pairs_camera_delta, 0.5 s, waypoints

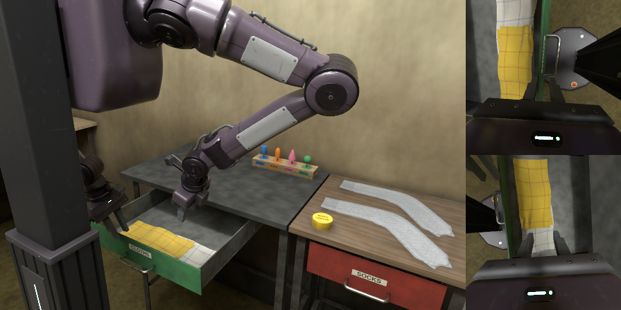R -132 164 938, -23 72 66, 51 -49 71, 40. L -326 221 949, 29 88 38, -52 48 -71, 24. Base. Camera 1327, 1 -93 -36

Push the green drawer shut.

R: position x=+0 y=+0 z=+0 rotation rx=+0.7 ry=+0.0 rz=-0.3 | L: position x=+34 y=+86 z=-18 rotation rx=-2.5 ry=+2.0 rz=-2.7 | base forward=+1 left=+0 turn_left=+0.0
